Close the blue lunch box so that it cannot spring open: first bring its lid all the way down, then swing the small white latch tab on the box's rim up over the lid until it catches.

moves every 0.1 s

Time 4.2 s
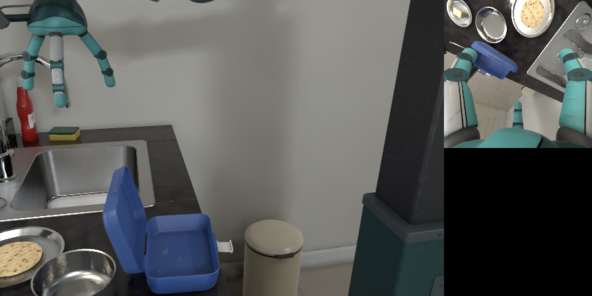C522 R429541426500600500480500598148t500416653i573542653m427542653e490493435

hold
R499505500501498502500t500506500i495497500m505497500
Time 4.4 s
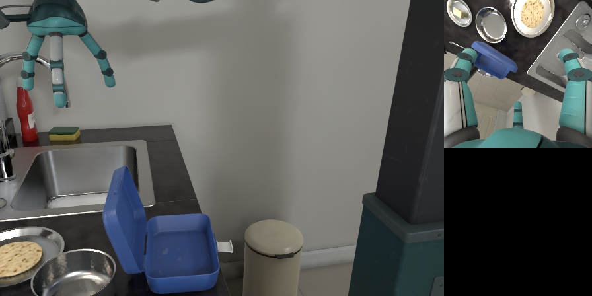C522 R429541426500600500480500598148t500416653i573542653m427542653e490493435

R497514500502496505500t500512500i490494500m510494500
R494522500503493509500t500511500i490494500m510494500
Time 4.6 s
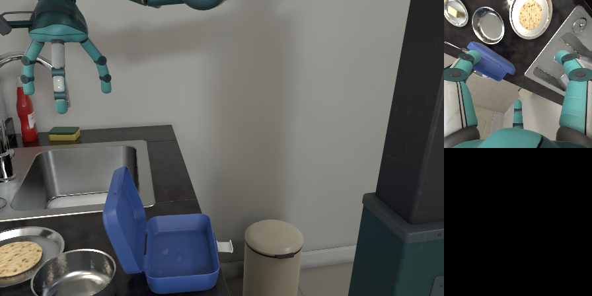C522 R428544426495600502476497597135t500424653i565538653m435538653e491496435

R491526500504491512500t500509500i491495500m509495500
R491526500505490514500t500506500i491495500m509495500
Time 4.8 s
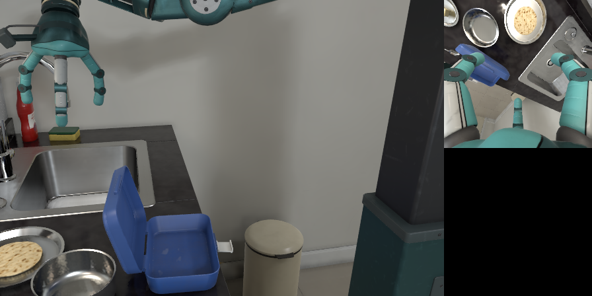C522 R426550427486599504470492595124t500429653i561535653m439535653e492502434

R493524500506489515500t500505500i491495500m509495500
R496521499506489515500t500505500i491495500m509495500
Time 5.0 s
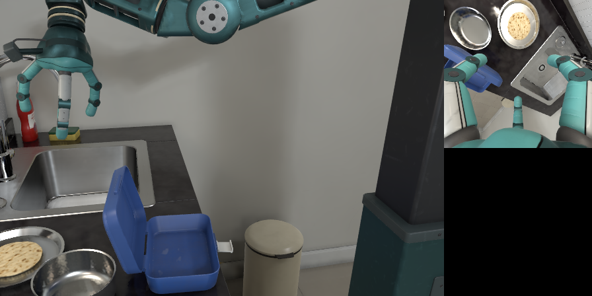C522 R424555427475596507463484592113t500433653i555532653m445532653e495509433

R498518499507488515500t500507500i491495500m509495500
R500514499507488515500t500508500i492495500m508495500
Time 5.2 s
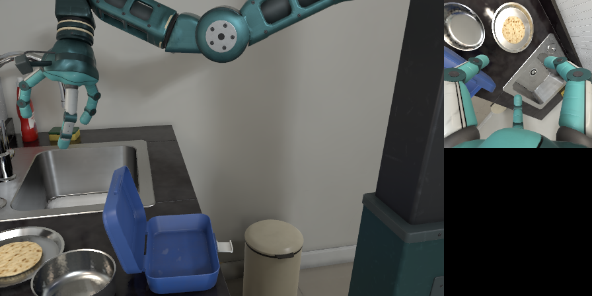C522 R423558427464593509458475587102t500437653i550529653m450529653e499517431

R503511498507488514500t500508500i496498500m504498500
R505508497507488514500t500508500i497498500m503498500
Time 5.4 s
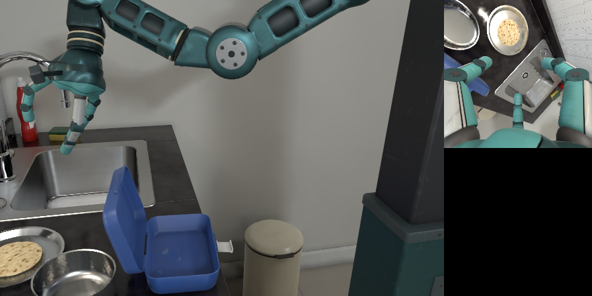C522 R424560426453588510454466582095t500442653i547527653m453527653e503524430

R507505497507489514500t500497500
R509503497508489513500t500506500i485492498m515492498
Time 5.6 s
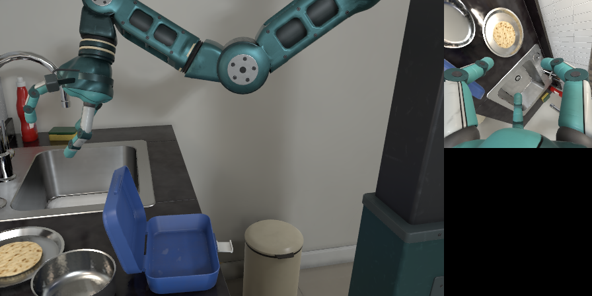C522 R425561426444582511451457576093t500442653i546526653m454526653e508530429

R511502497508489513500t500500499i499499500m501499500
R513500497509488513500t500504500
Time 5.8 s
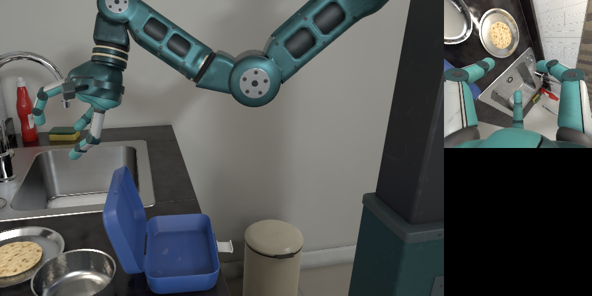C522 R427561425435576510450448569082t500445653i540523652m460523652e513536428

R515499496509488513500t500504500i499500500m501500500
R518498496510488512500t500503500i503502500m497502500
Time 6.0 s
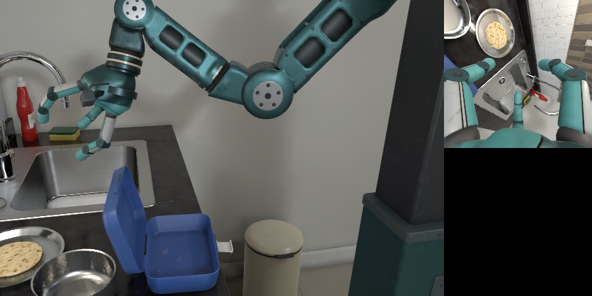C522 R430560424428569509449438560083t500447653i542524653m458524653e519541427

R520498495510488511500
R521499495510487510500
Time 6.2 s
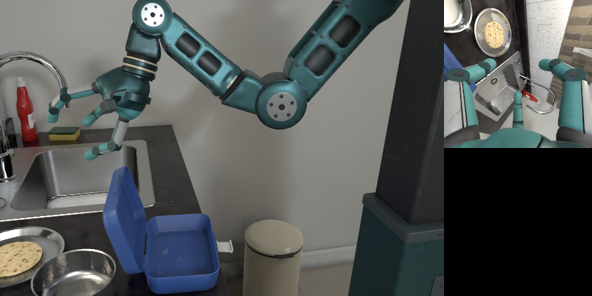C522 R434560423422562507449430550086t500448653i544525653m456525653e525546426

R523500495511487509500
R524503495512487508500
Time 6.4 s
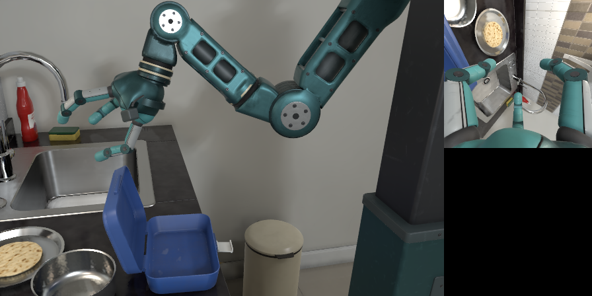C522 R439559422418556505450423539087t500448653i545526653m455526653e531549425

R524506495512486506500
R523511495513486503500
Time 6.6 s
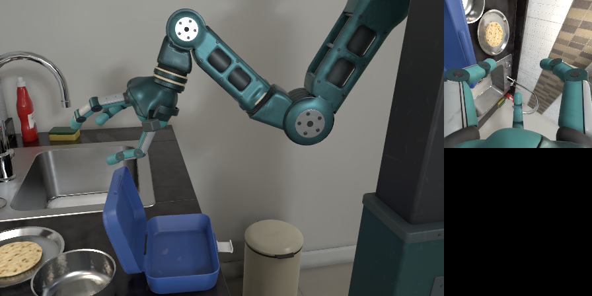C522 R444561420415553501449418527087t500448653i545526653m455526653e537553425

R523517495513486500500
R521524495512486497500
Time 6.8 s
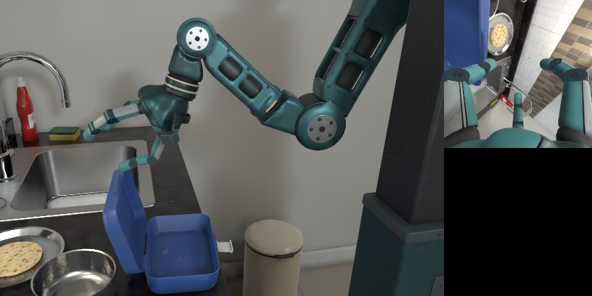C522 R449565419416554497447417513087t500448653i545526653m455526653e542555424

R518529496511486495500
R514528497510489494500
